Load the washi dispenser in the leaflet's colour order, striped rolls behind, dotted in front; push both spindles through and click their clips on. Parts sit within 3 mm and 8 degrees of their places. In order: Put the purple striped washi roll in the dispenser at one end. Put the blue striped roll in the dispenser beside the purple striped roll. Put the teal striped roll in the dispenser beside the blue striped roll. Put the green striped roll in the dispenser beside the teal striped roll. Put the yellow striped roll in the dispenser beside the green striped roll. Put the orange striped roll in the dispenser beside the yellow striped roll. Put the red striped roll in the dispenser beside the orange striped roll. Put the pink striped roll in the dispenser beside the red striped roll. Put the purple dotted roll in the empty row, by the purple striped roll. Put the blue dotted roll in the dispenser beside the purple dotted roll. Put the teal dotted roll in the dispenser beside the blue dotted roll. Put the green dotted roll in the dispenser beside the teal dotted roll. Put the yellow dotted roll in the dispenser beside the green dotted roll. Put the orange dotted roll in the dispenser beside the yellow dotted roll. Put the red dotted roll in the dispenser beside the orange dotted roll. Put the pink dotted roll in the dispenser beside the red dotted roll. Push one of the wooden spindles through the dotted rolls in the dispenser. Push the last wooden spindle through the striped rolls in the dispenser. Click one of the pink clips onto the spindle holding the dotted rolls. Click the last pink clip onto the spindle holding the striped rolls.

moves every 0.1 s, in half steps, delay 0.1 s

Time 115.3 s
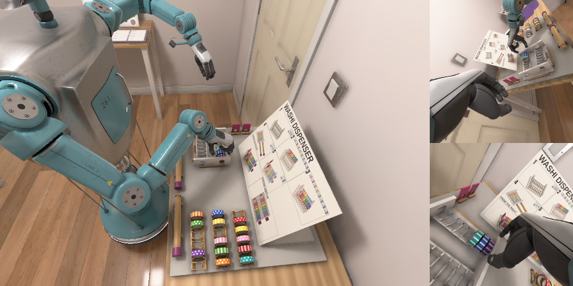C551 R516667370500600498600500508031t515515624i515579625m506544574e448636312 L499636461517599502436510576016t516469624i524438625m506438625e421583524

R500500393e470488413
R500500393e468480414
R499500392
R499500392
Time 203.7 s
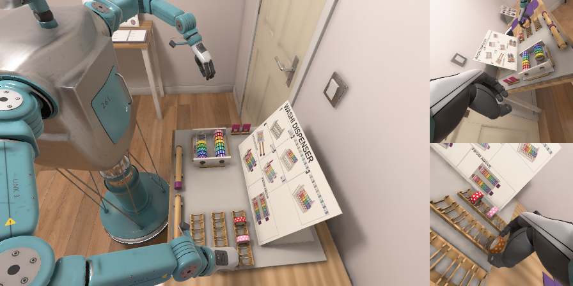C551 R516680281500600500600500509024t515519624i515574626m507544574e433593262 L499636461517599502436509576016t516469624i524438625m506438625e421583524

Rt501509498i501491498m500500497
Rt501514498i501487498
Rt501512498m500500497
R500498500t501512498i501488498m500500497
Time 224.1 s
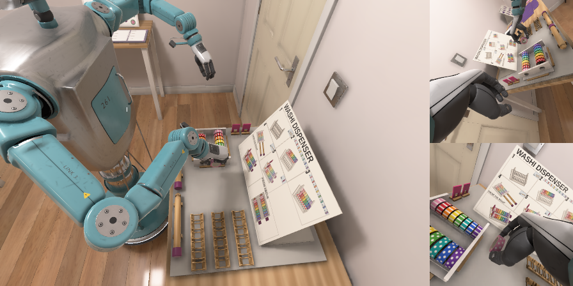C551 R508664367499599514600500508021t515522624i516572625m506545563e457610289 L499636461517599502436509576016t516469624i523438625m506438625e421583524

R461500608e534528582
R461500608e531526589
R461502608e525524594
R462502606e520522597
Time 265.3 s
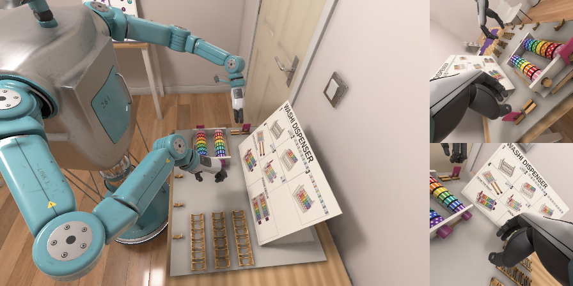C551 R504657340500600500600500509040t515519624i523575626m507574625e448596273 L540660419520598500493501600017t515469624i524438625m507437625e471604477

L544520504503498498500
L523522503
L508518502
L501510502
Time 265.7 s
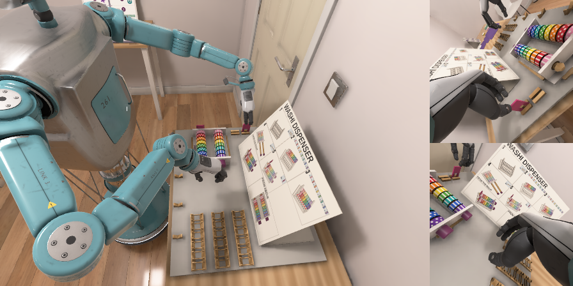C551 R504657340500600500600500509040t515519624i523575626m507574625e448596273 L546664419520598502492500600017t515469624i524438625m507437625e473604469

hold
hold
hold
L502510499
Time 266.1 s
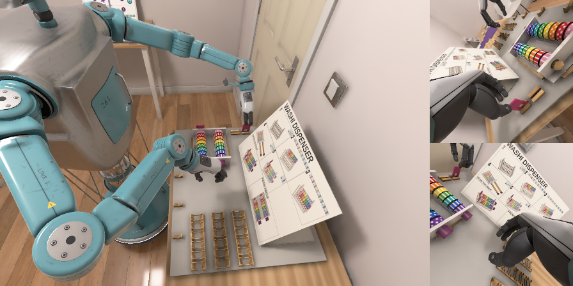C551 R504657340500600500600500509040t515519624i523575626m507574625e448596273 L546665420520598502492500600017t515469624i524438625m507437625e473605469

L503522501500498500500
L503526501
L500524500t500498500i500501500m500503500
L500518500t500496500i500503500m500505500
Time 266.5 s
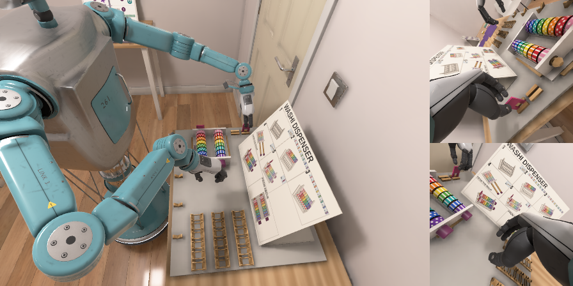C551 R504657340500600500600500509040t515519624i523575626m507574625e448596273 L547669420520598502491500600016t515469624i524438625m507438625e473607466

L500512500t500496500i500504500m500505500
Lt500496500i500504500m500505500
Lt500496500i500504500m500505500
Lt500496500i500504500m500506500
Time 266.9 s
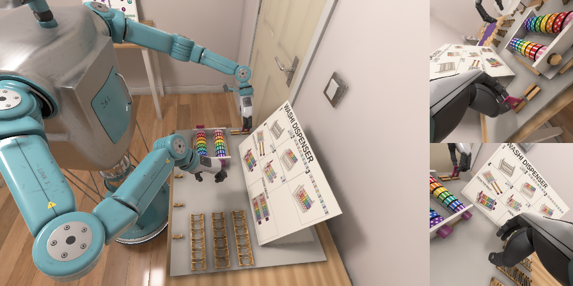C551 R504657340500600500600500509040t515519624i523575626m507574625e448596273 L547671420520598502491500600005t516464624i524443625m507445626e473607465

Lt500496500i500504500
Lt500501500i500504500m500501499
Li500504500
L500498500t500492498i499502499m499505498
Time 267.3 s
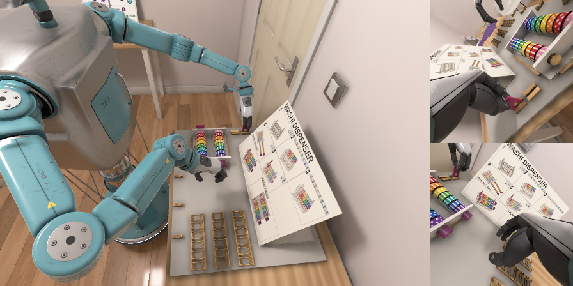C551 R504657340500600500600500509040t515519624i523575626m507574625e448596273 L547671420520598502491500600003t515464625i525447625m507447625e473607465

L500484500t501483495i498504498m499508497
L498468501t502478492i498506497m499511496
L491450501i498507497m499511495
L479442500497500499500i498509496m499511494
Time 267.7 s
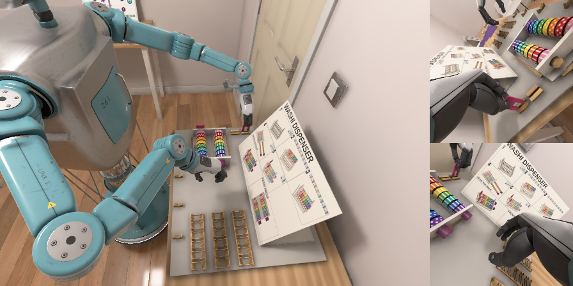C551 R504657340500600500600500509040t515519624i523575626m507574625e448596273 L546665420520598502491500600000t516461624i524446625m507448626e473605469

L453458502490500499500e474494578
L424480505481500499500
L402498506477500500500
L395502503476500498500
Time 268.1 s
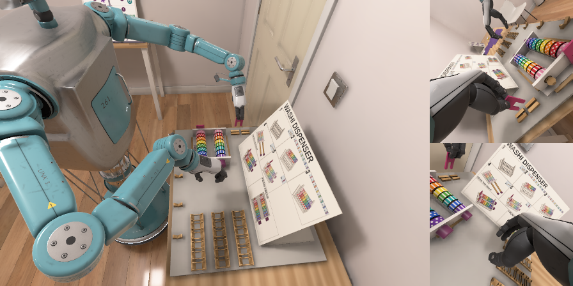C551 R504657340500600500600500509040t515519624i523575626m507574625e448596273 L535659420522597494491508599000t516461624i524447625m508448626e468605483

L402504499481500499500
L420506494488500500500
L445506493e473498530
L465506495
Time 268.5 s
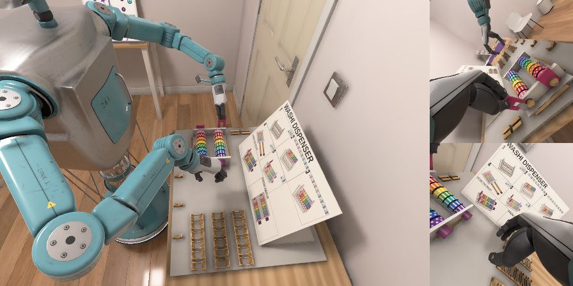C551 R504657340500600500600500509040t515519624i523575626m507574625e448596273 L516660419523596483491519598000t516461624i524447625m508449626e454609498

L484502496i498507497m497511494
hold
L500500500
hold
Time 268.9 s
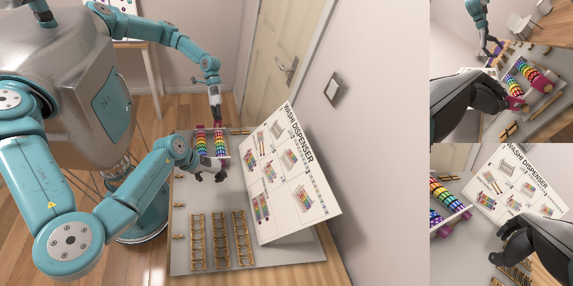C551 R504657340500600500600500509040t515519624i523575626m507574625e448596273 L513660418523596483491519598000t516461624i524446625m506448626e453609500

L500500500500502500500
L499502498498508497500
L500504496496512493500
L500504493497510495500
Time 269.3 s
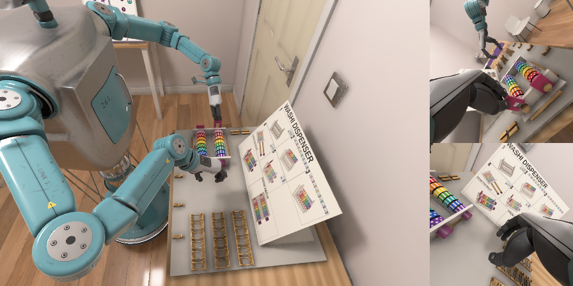C551 R504657340500600500600500509040t515519624i523575626m507574625e448596273 L513660418524595481495520598000t516461624i524446625m506448626e453609500

L501504490
L500508493
L500510496
L500510500
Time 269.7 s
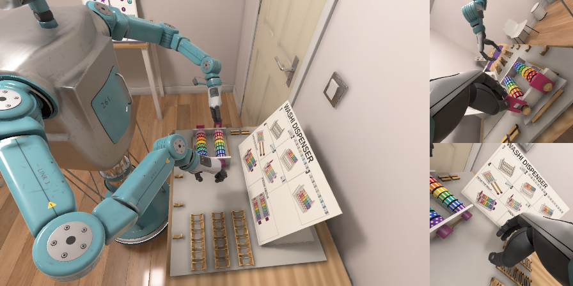C551 R504657340500600500600500509040t515519624i523575626m507574625e448596273 L513662417524595480498521598000t516461624i524446625m506448626e453611499

L500512500502500499500
L499512498504500500500
L501512497507500500500
L501510497507500500500t500482493m499512493
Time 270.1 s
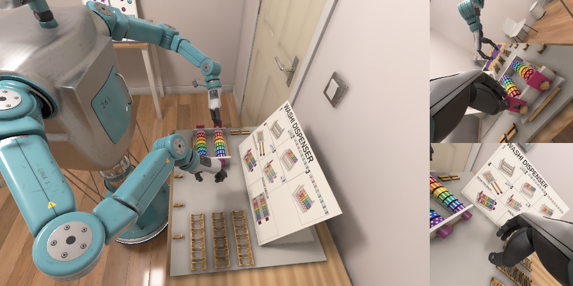C551 R504657340500600500600500509040t515519624i523575626m507574625e448596273 L513664416525595483498518598000t516461624i524446625m506448626e454611498

L501512497507500500500
L501512497507500500500
L501512497507500500500
L499512498507500500500
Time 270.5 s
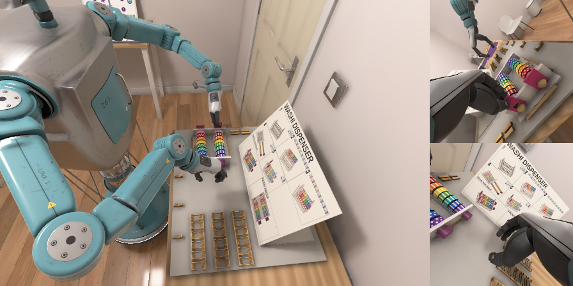C551 R504657340500600500600500509040t515519624i523575626m507574625e448596273 L513667416524596488498513599000t516461624i524446625m509448626e455611496

L499510498507498500500
L499510498
L499512498503500501500
L500514500
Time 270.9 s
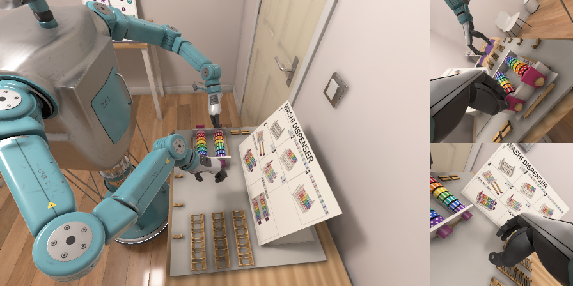C551 R504657340500600500600500509040t515519624i523575626m507574625e448596273 L513669416524597491497510599000t516461624i524446625m509449626e456611495

L498516501
L498520501
L498524501i498507498m496512493
L497526502
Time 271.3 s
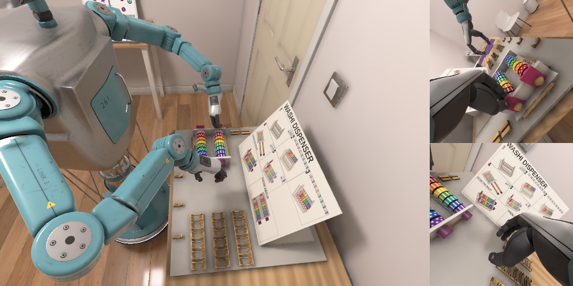C551 R504657340500600500600500509040t515519624i523575626m507574625e448596273 L513669416525597491498510600000t515461624i524447625m507449625e456612495

L503500501500500500500t502480492i498508497m498510495
L503500501501500502500
hold
hold
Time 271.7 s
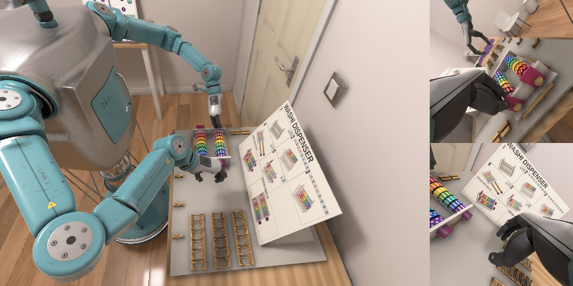C551 R504657341500600500600500509040t515519624i523575626m507574625e448596273 L513669416524597492498509600000t515461624i523447625m505448625e456612495

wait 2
L500500500
L498496501
L500496500
hold
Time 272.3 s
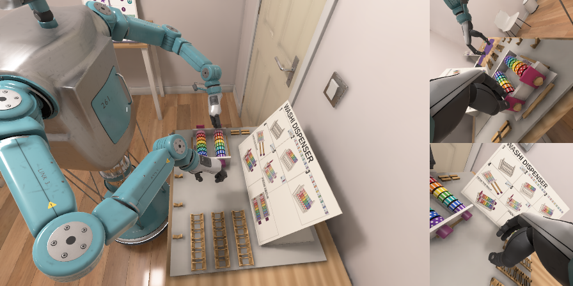C551 R504657340500600500600500509040t515519624i523575626m507574625e448596273 L513669416524597492498509600000t515461624i524446625m506448626e456612495

hold
L500498500500500500500t501490497i499504498m500506497
Lt499500500i500501500m500501500
Lt500501500i500499500m500499500
Lt500501500i500499500m500498500
Lt500501499i500498499m500498499
Lt500502500i500497500m500497500
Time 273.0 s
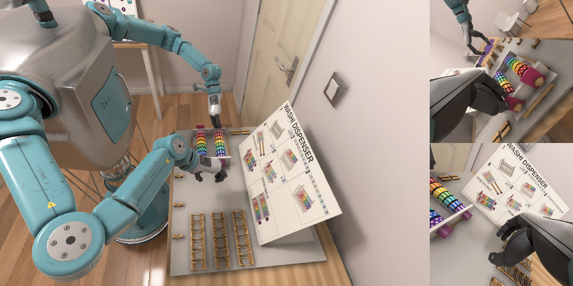C551 R504657340500600500600500509040t515519624i523575626m507574625e448596273 L513669416524597492498509600003t515463625i524445626m506446626e456612495

Lt500507500i500493500m500491500
Lt500506500m500492500
Lt500503500
hold
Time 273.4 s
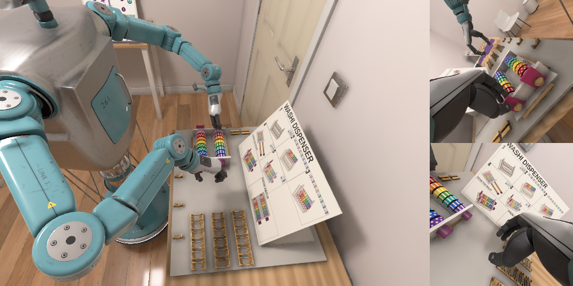C551 R504657340500600500600500509040t515519624i523575626m507574625e448596273 L513669416524597492498509600016t515469624i524438625m506438626e456612495

hold
L500498500m501500500
L500488500
L501472502
L496460509500498500500
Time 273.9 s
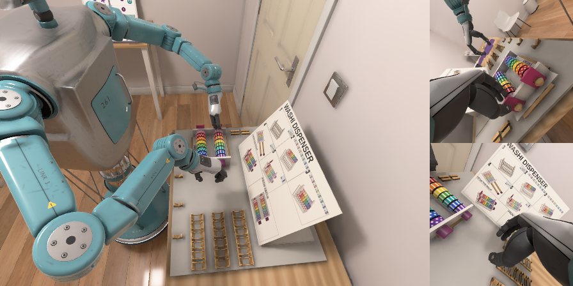C551 R504657340500600500600500509040t515519624i523575626m507574625e448596273 L513667416524597492498509600017t515469624i524437625m507437626e456611496

L491454519501492502500
L482450541502482503500
L468446565503472505500
L464446577503468505500
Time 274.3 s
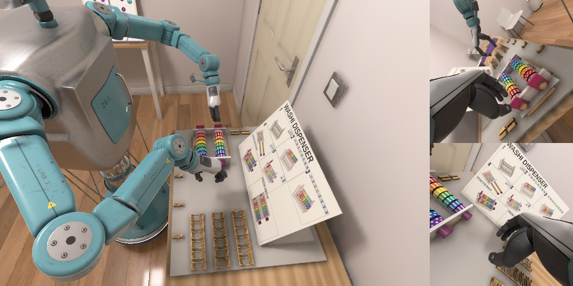C551 R504657340500600500600500509040t515519624i523575626m507574625e448596273 L510657422523597495488508599017t515469624i524437625m507437626e451604504

L464450574502470503500
L473462557502476503500
L483474538502484503500
L491486519502492503500
